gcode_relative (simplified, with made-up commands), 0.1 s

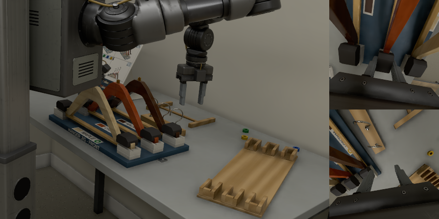R 401 -360 963, 0 0 -100, 74 -67 0, 58. L 381 30 894, 0 0 -100, -91 42 0, 37. Base. Camera -892 -789 1359, 88 36 -30, 40 -91 9

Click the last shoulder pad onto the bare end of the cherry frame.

T2 G91 G1 X0.2 Y0.0 Z-2.1 A0.0 B0.0 C0.0 S0.0
